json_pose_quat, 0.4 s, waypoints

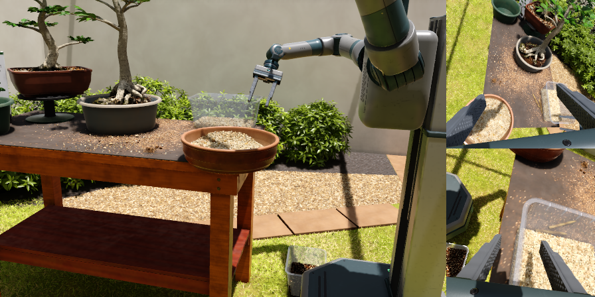R 528 -354 922, 19 56 -80, 97 0 23, 70. L 534 164 1465, 61 -29 -74, 10 -90 43, 128. Camera 276 1392 1203, 22 -94 -27, -97 -23 2
{"right": {"position": [0.528, -0.354, 0.922], "rotation": [0.128, -0.646, -0.696, -0.287], "gripper": 0.070}, "left": {"position": [0.534, 0.164, 1.465], "rotation": [0.196, 0.925, 0.117, 0.304], "gripper": 0.128}}

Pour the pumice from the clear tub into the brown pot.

{"right": {"position": [0.537, -0.326, 0.882], "rotation": [0.127, -0.646, -0.696, -0.288]}, "left": {"position": [0.533, 0.164, 1.465]}}
